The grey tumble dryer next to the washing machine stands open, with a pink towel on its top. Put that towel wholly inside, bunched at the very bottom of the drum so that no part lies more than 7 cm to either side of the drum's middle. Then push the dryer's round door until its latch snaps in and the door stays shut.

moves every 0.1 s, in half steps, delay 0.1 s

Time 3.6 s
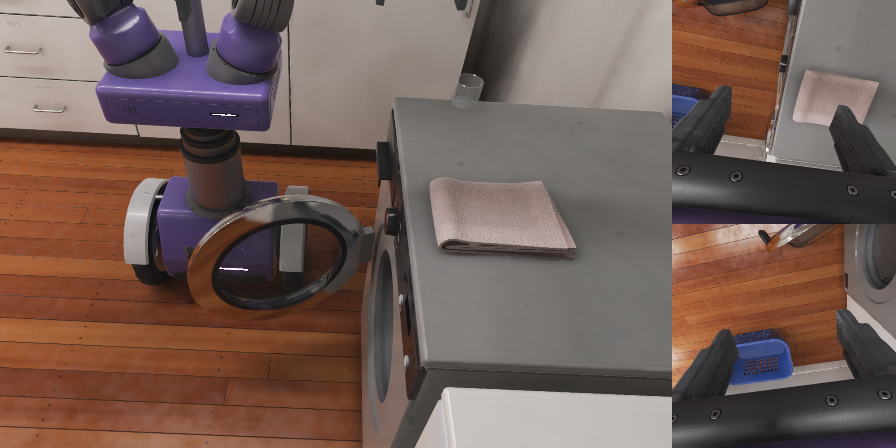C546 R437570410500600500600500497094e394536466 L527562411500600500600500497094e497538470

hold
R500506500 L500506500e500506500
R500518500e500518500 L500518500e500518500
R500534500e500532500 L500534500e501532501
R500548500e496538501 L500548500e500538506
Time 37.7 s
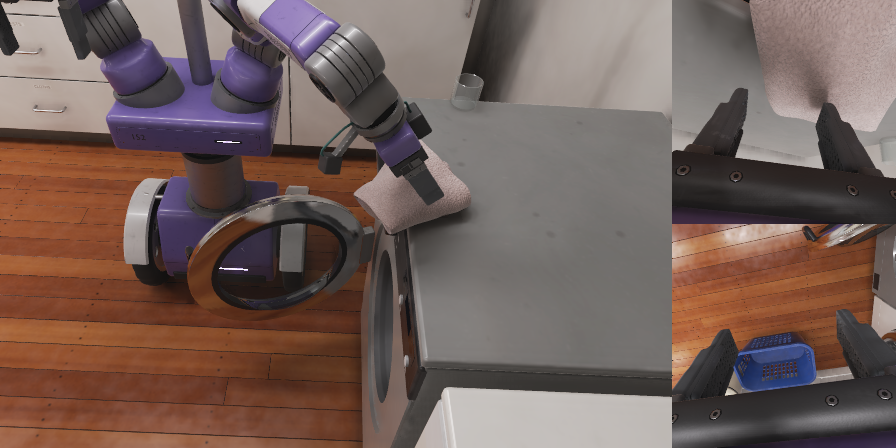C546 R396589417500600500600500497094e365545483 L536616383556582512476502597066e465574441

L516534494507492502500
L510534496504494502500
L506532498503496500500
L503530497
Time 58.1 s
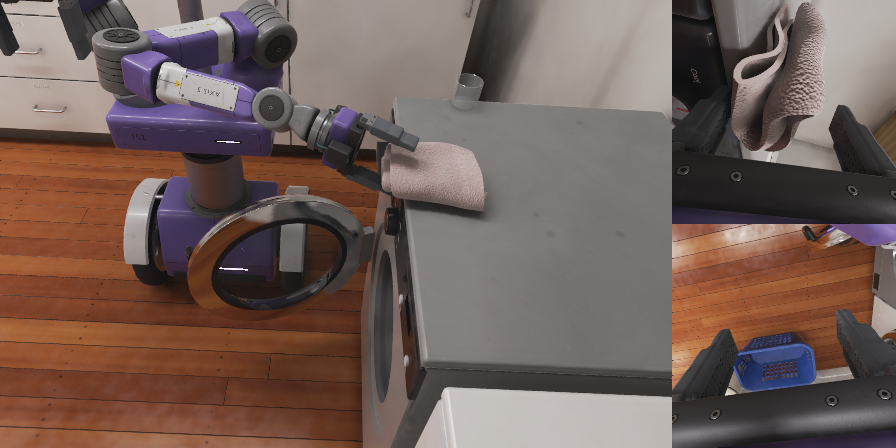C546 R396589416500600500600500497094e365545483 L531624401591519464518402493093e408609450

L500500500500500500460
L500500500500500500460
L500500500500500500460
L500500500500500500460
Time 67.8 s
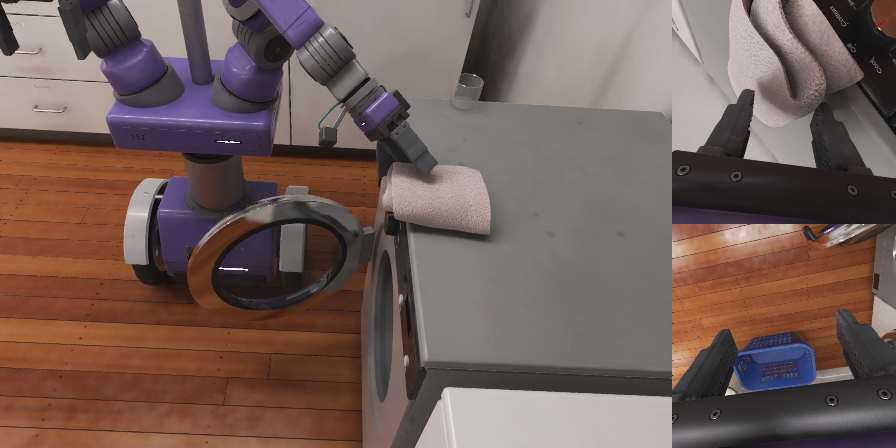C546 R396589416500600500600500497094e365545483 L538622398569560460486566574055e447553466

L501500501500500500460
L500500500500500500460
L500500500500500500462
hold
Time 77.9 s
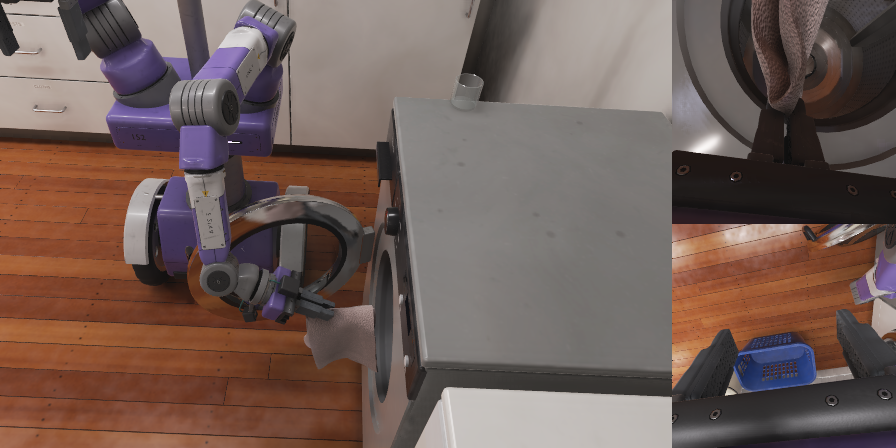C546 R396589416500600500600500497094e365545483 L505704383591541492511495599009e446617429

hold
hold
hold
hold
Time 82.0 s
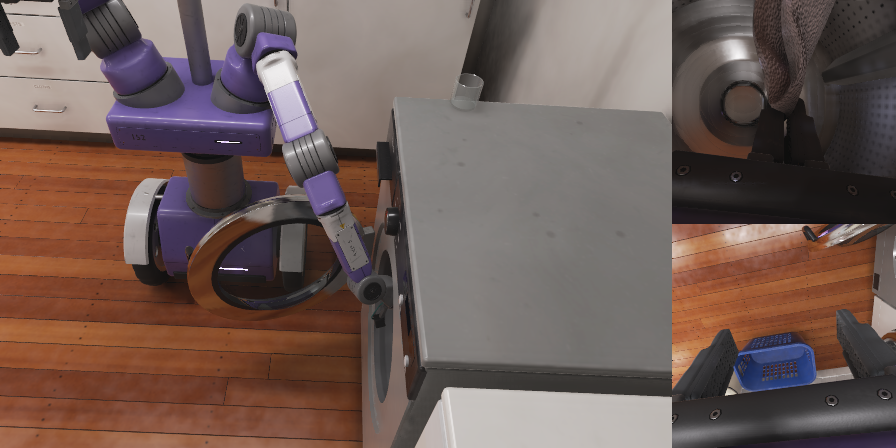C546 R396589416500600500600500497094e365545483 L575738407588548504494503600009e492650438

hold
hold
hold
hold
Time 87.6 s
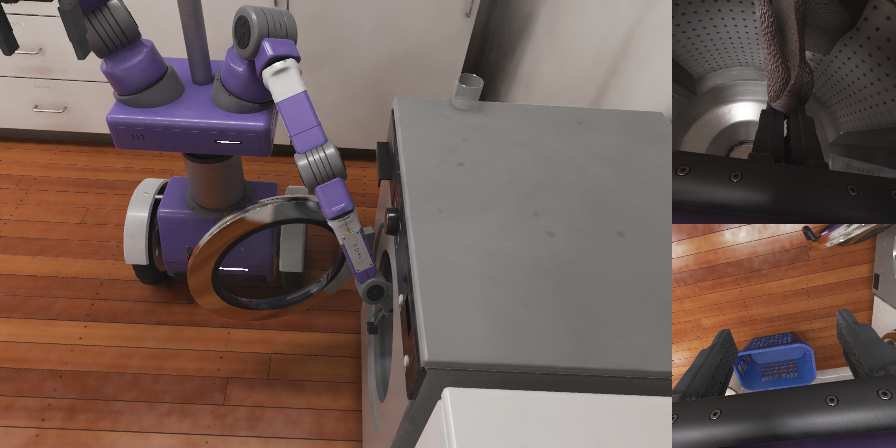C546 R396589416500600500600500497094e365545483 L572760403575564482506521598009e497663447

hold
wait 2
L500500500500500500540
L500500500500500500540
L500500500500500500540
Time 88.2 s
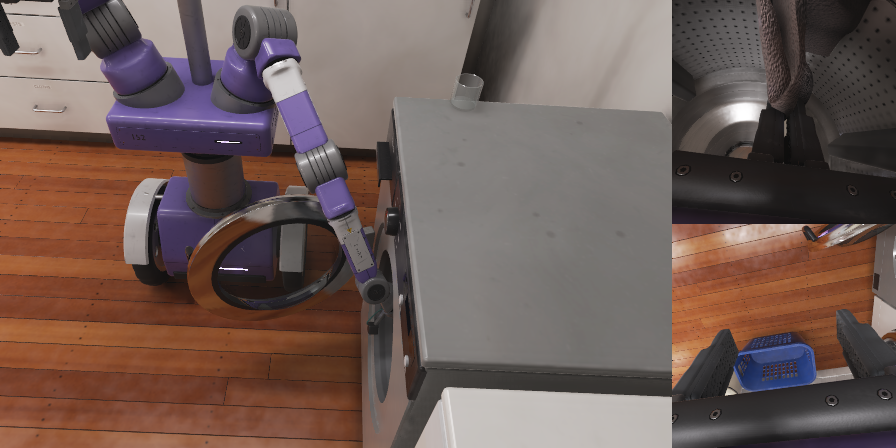C546 R396589416500600500600500497094e365545483 L572760403574564482506521598009e497663447

L500500500501500499540
L500500500501500499528
hold
hold
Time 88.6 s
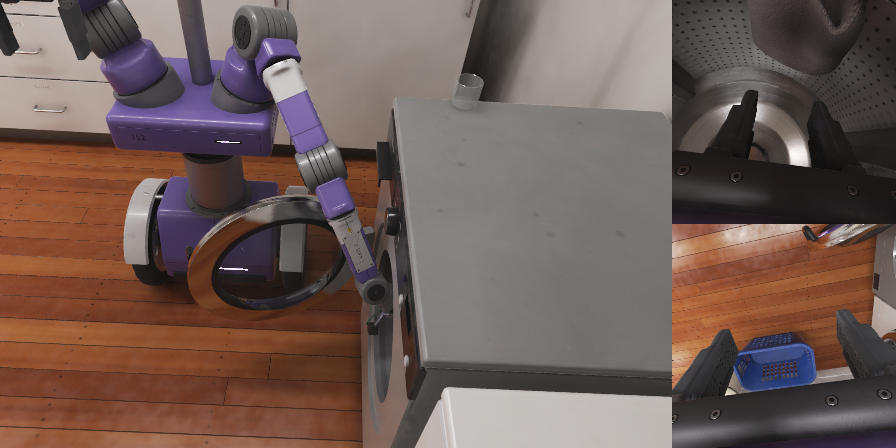C546 R396589416500600500600500497094e365545483 L572760403575564482506521598049e497663447

L490490498504502499500
L476474497511502498500
L465458494516502494500
L457452490517502493500e473442457
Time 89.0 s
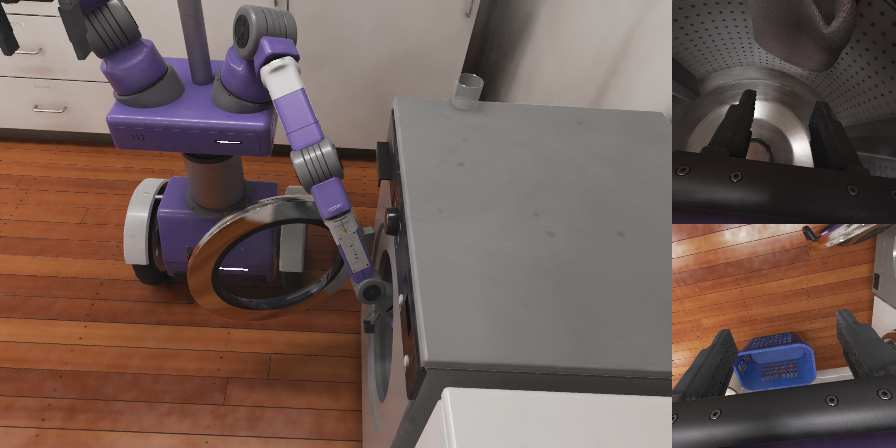C546 R396589416500600500600500497094e365545483 L569756402575564485507516599052e495659444

L450446486519504491500
L444440482519504491500
L437436481522504491500
L436432479520506493500
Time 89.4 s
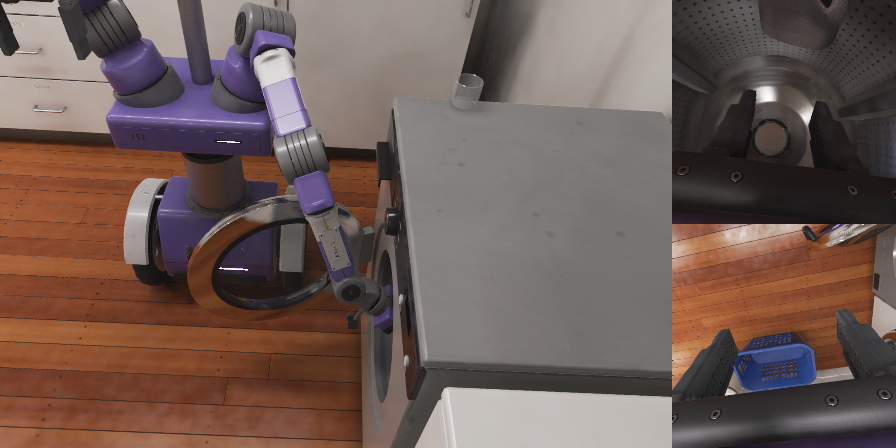C546 R396589416500600500600500497094e365545483 L560746399579561490510503599052e487646435

L432430477519506494500
L429428477517506495500
L427428484517506498500
L425428491516506500500
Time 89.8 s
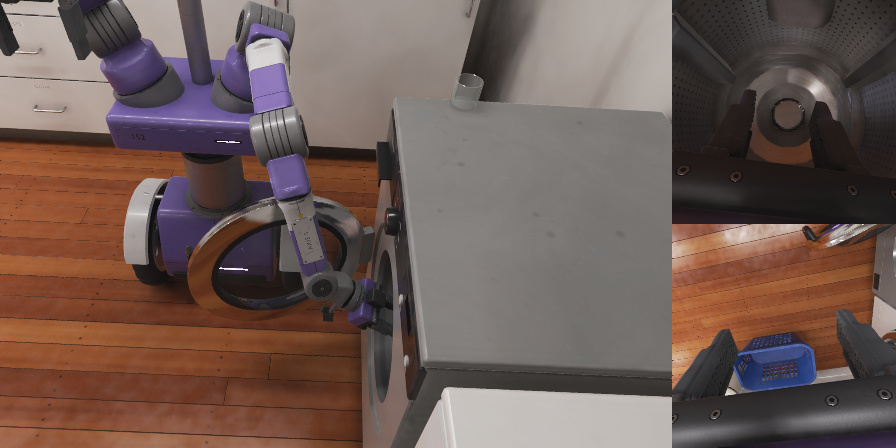C546 R396589416500600500600500497094e365545483 L543729394581559494516487598052e478631429

L425428502514506504500
L423430512509506508500
L424430517508506509500
L425430518511506509500
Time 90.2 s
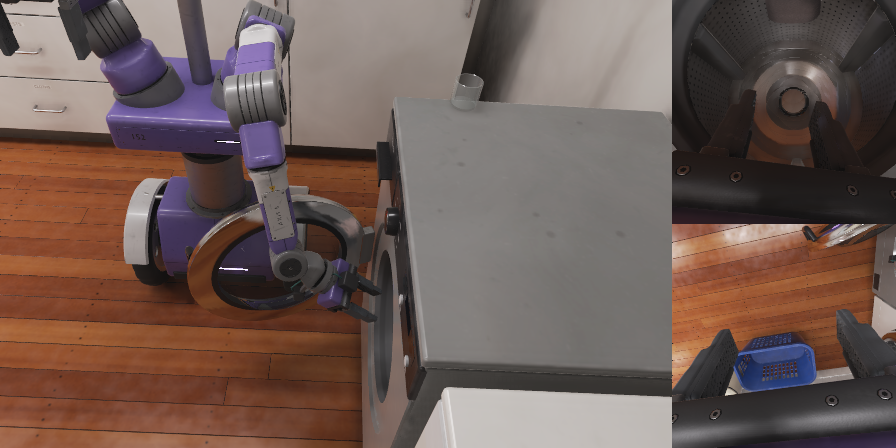C546 R396589416500600500600500497094e365545483 L529715394579561495521480596052e468612427

L428432518511504509500e489414521
L431436518509504510500
L441446515508504509500
L454458511505502506500
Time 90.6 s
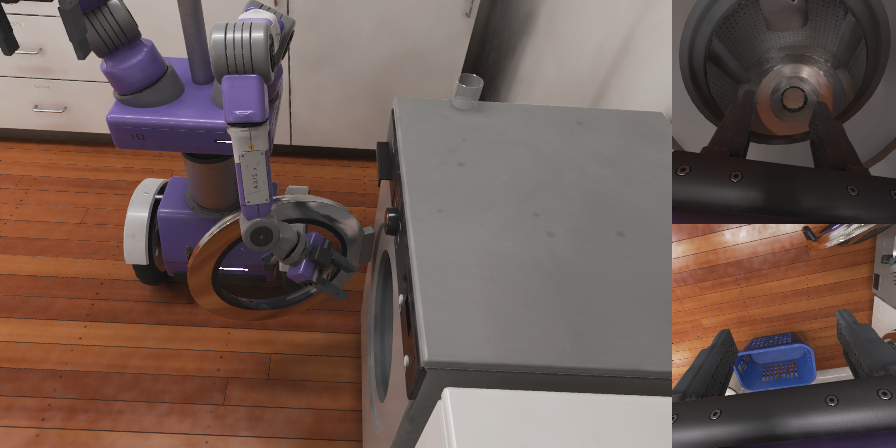C546 R396589416500600500600500497094e365545483 L511699399573568496528475593052e464593431

L473476505
L489492502503500500500
hold
hold
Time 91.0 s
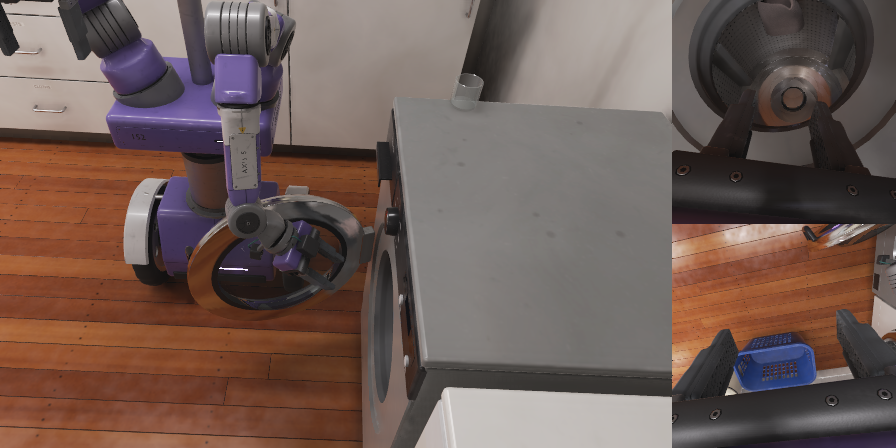C546 R396589416500600500600500497094e365545483 L506695400572569497529473592052e463587434

L485488508501502501496
L465476515504506504489
L443462523505508506500
L433454530507510505479
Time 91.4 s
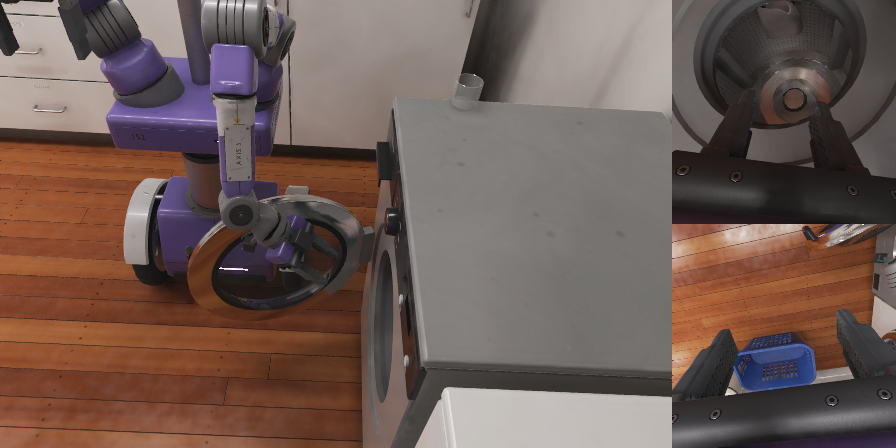C546 R396589416500600500600500497094e365545483 L501691402571571496532472591052e462584436

L424450535508512506500
L420452539509512508481
L415456543510516505500
L415462546510518505490
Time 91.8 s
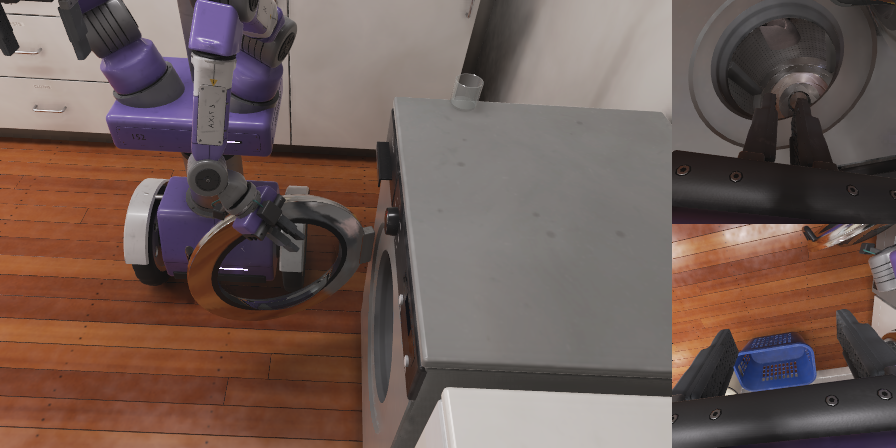C546 R396589416500600500600500497094e365545483 L484681410567574494542469585018e458572443

L415468551510520505500
L414476554510520505495e481470533
L416484556508524503500e478476530
L417492557508528506500
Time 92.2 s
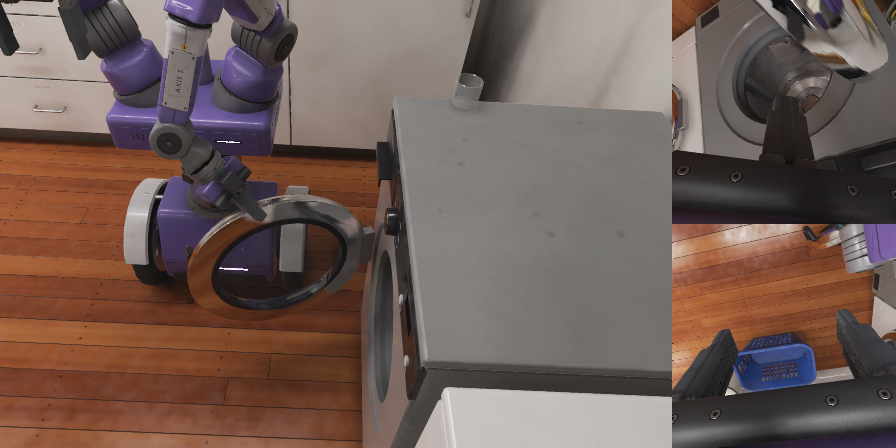C546 R396589416500600500600500497094e365545483 L468675419563577490554466577000e453563451

L419504556508530506500
L423516552508532506500
L432530544508534506500
L442538537507534507500
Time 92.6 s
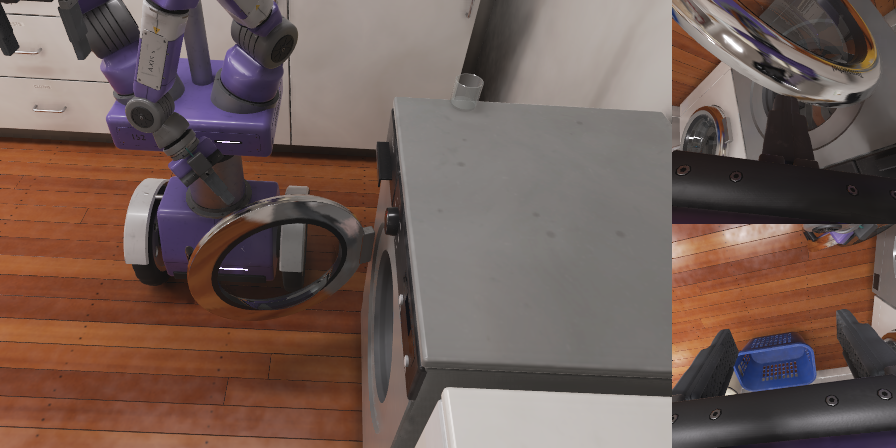C546 R396589416500600500600500497094e365545483 L448676432556580479573464558000e445561457

L451546530507534507500
L459550523505536509500
L466556516505536509500
L472560514505534509500
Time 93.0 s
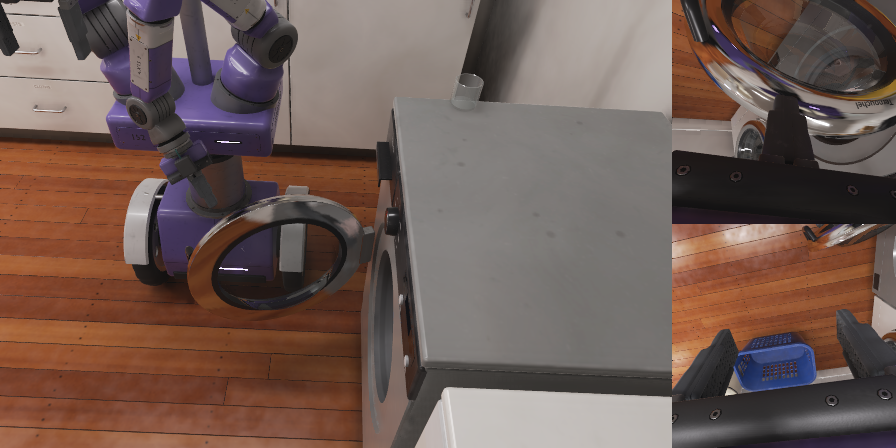C546 R396589416500600500600500497094e365545483 L438686438544584469588467535000e435564457

L475560511505532509500
L478556509505530509500
L484544506504524507500
L490528504501516504500
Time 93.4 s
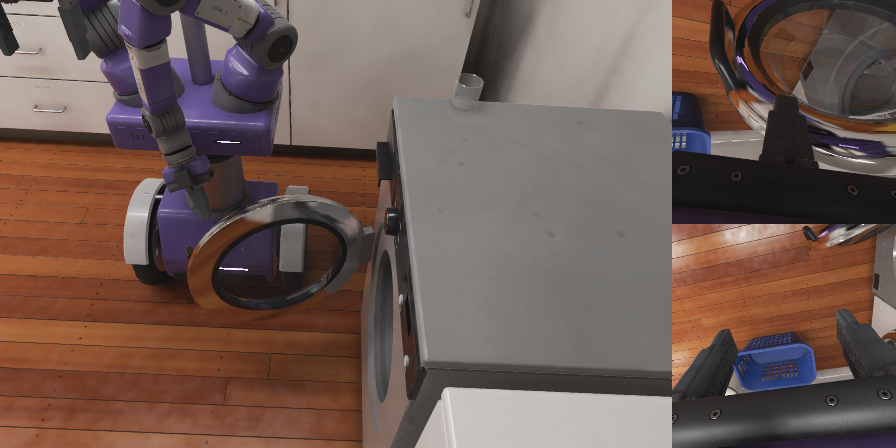C546 R396589416500600500600500497094e365545483 L433699440531588463595471512000e427573454

L494514502500508503500
hold
hold
hold
L504500480500498500500
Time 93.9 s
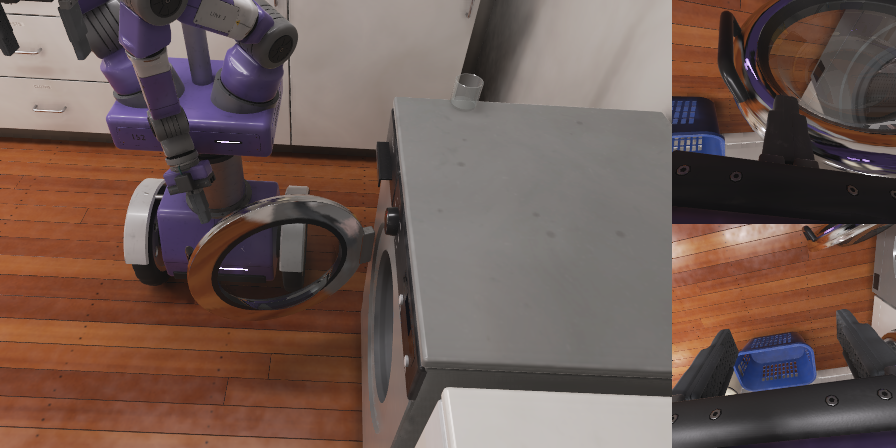C546 R396589416500600500600500497094e365545483 L432701441528588462596473507000e426576452

L510500460499496499500
L513500448497494497500
L516500446497492497500
L519498437496492498500
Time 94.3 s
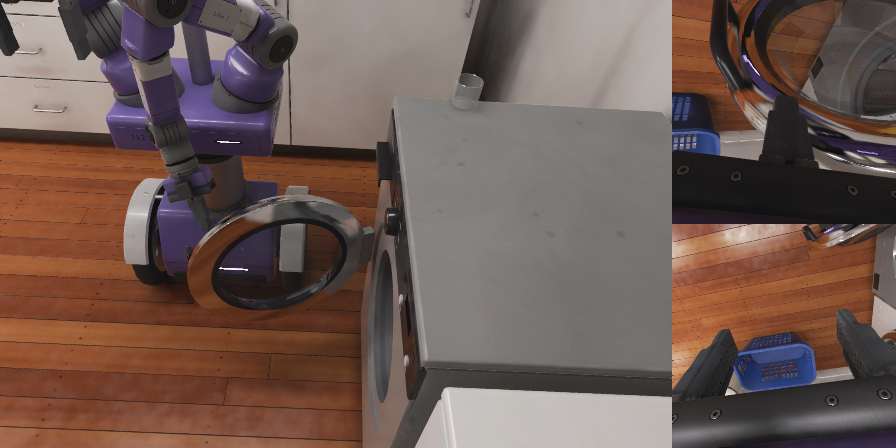C546 R396589416500600500600500497094e365545483 L434701435529588462596472510000e428576450

L524498431496492498500
L530500425495490497500
L535500419496488496500
L542500415495486494500
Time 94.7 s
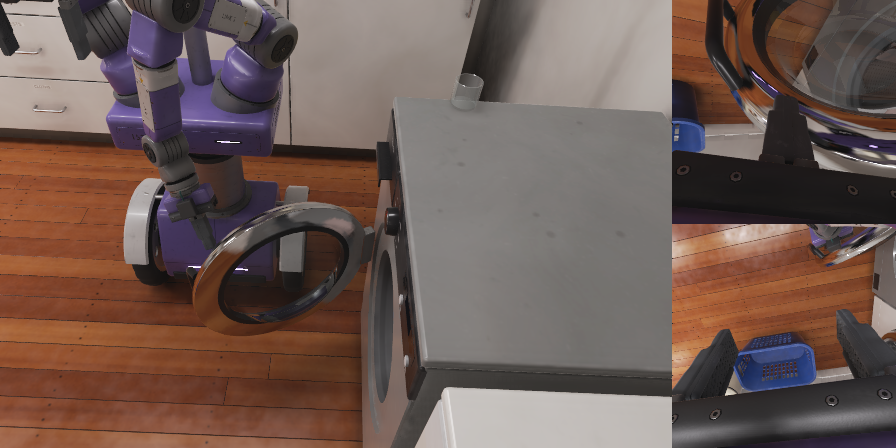C546 R396589416500600500600500497094e365545483 L439701419534586462594471517000e433578446

L546500414493486495500
L551500415493484495500
L555500417493484493500
L560498420493484493500
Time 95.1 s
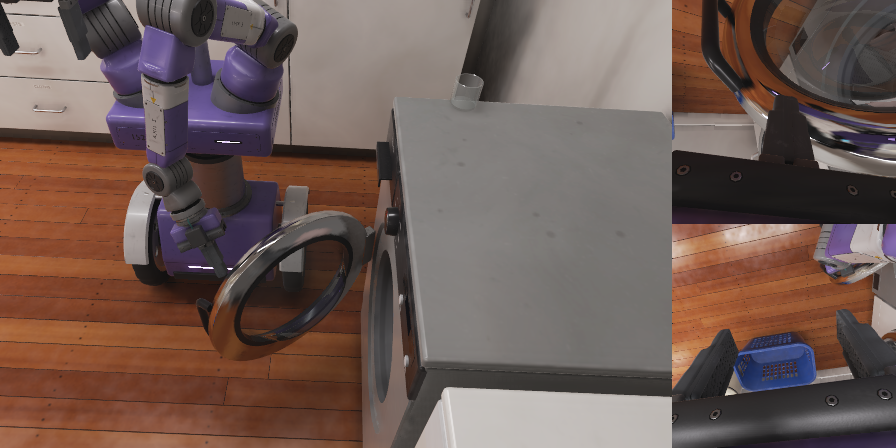C546 R396589416500600500600500497094e365545483 L449701401542583463590468529000e439582441

L566498423495484494500
L573500428495484494500
L574500432493484493500
L576500435493484493500
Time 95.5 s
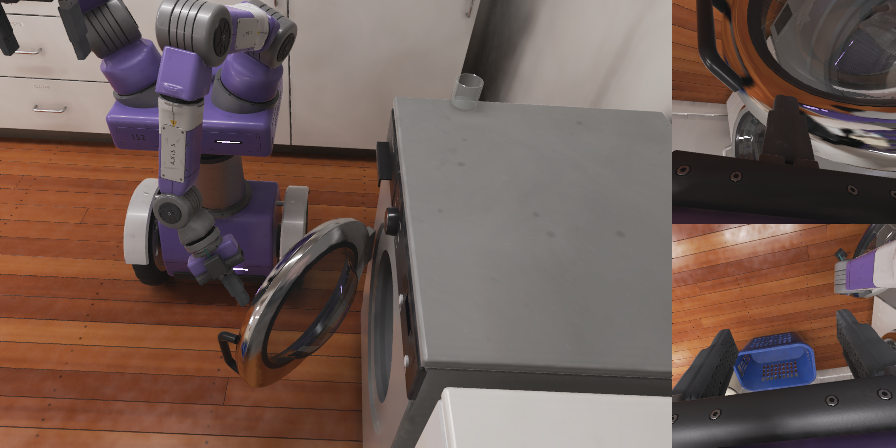C546 R396589416500600500600500497094e365545483 L461701386549580465585465540000e446588436

L580500440493484493500
L586500446496484493500
L587500450496484493500
L591498455495484491500
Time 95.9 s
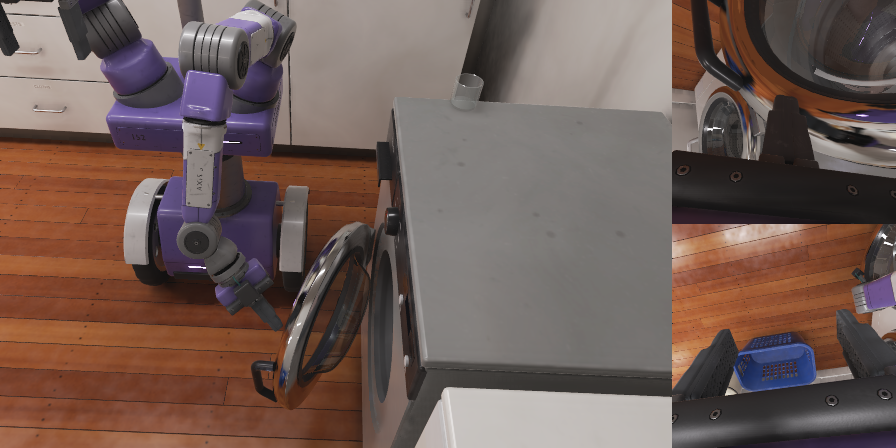C546 R396589416500600500600500497094e365545483 L479702373558575468577462551000e454596431

L590500460495484491500
L590500466496486493500
L585500473496486493500
L578498479498488494500
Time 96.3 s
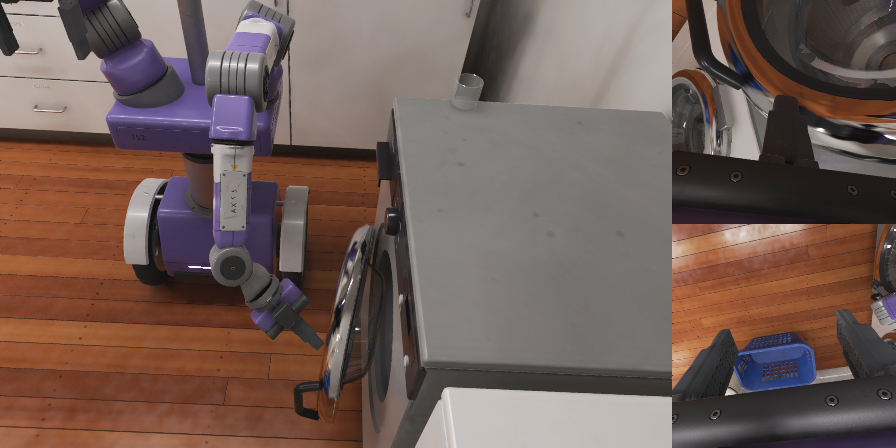C546 R396589416500600500600500497094e365545483 L501701363566570475567459562000e463605428

L566500484498490494500
L553500491499492496500
L541500495
L521500497499498499500
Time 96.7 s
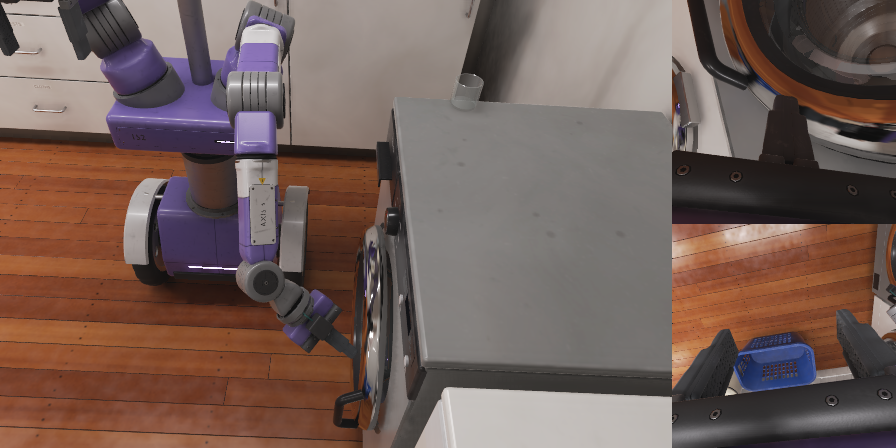C546 R396589416500600500600500497094e365545483 L515701359571567480560457568000e469612427

L510500499
hold
hold
L492492499499500499512
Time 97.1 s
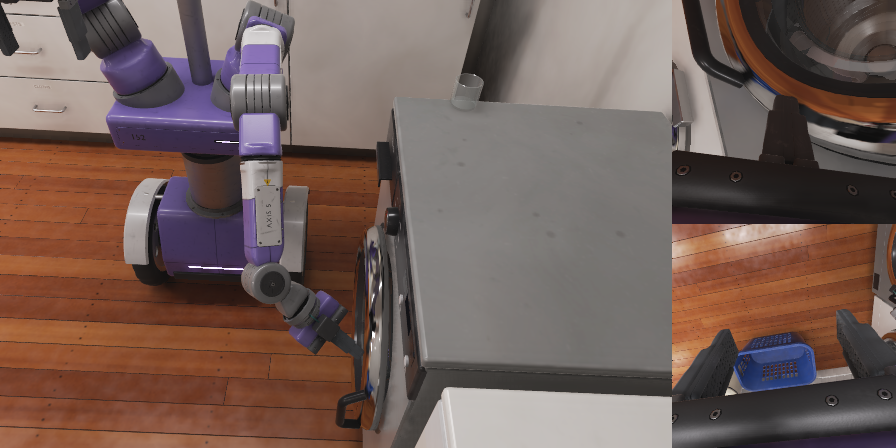C546 R396589416500600500600500497094e365545483 L517701359571567480559457569000e470613427

L469482501499500499533
L438472502
L422466502500500500540
L419466502500500500540
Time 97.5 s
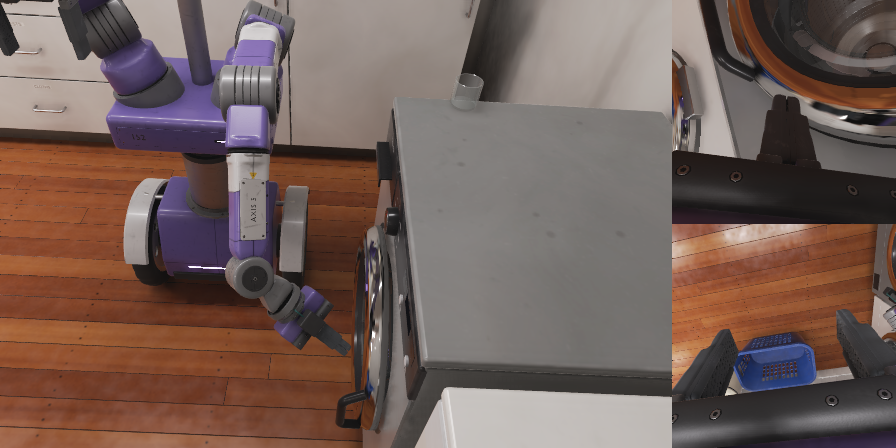C546 R396589416500600500600500497094e365545483 L508697359572567480559458569008e466609427

L423468504500500500540e470474505
L440474502500500500531
L460482500
L479494500
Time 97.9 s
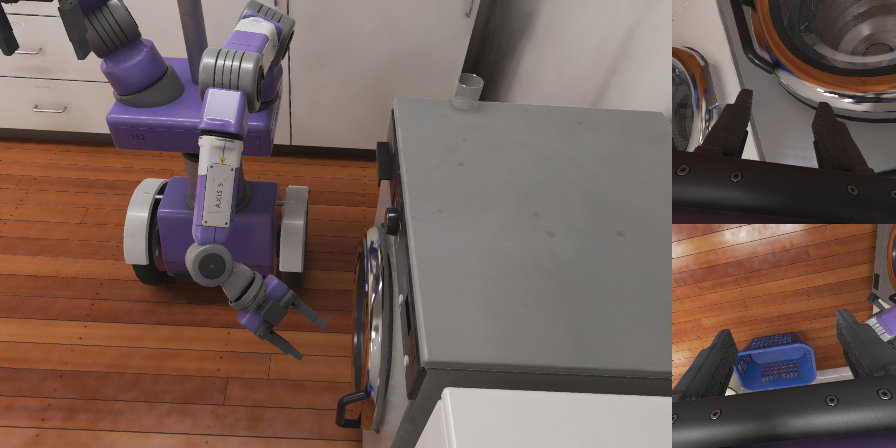C546 R396589416500600500600500497094e365545483 L494691360572567479559458569060e459604429

L492498499
hold
hold
hold
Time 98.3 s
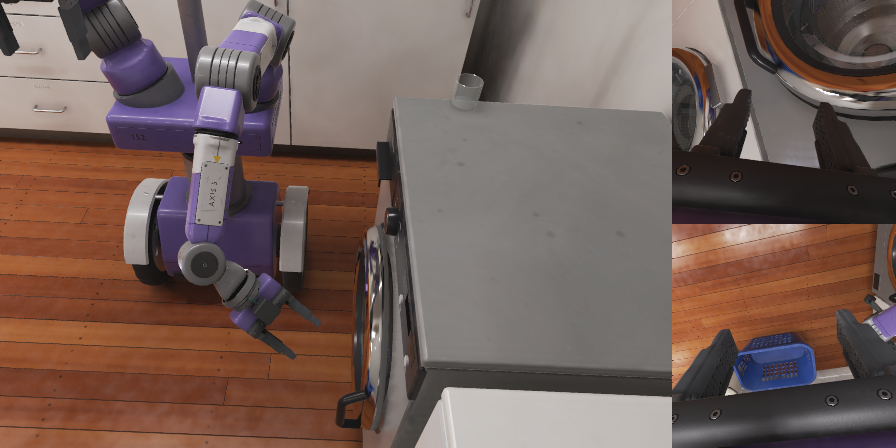C546 R396589416500600500600500497094e365545483 L492690360572567480559458569060e458603429

hold
hold
hold
hold
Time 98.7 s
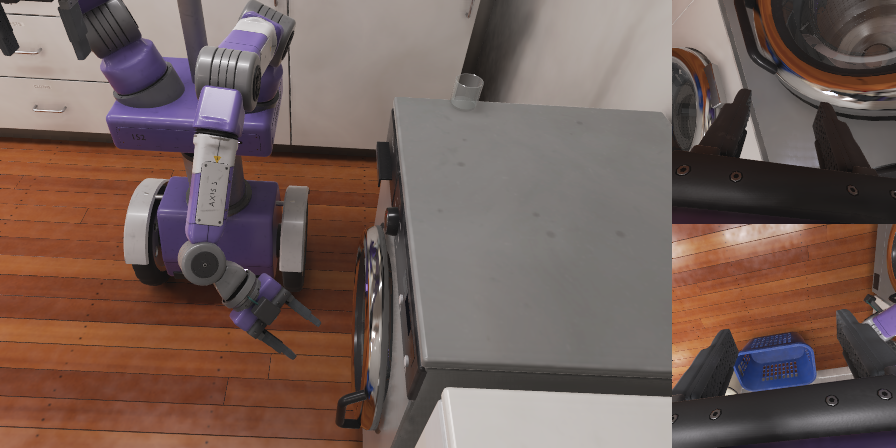C546 R396589416500600500600500497094e365545483 L492690360572567480559458569060e458603429

hold
hold
hold
hold
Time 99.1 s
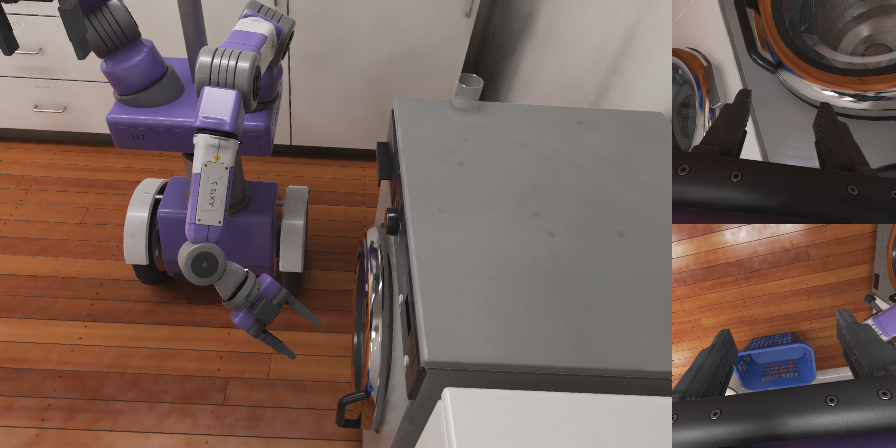C546 R396589416500600500600500497094e365545483 L492690360572567480559458569060e458603429

done
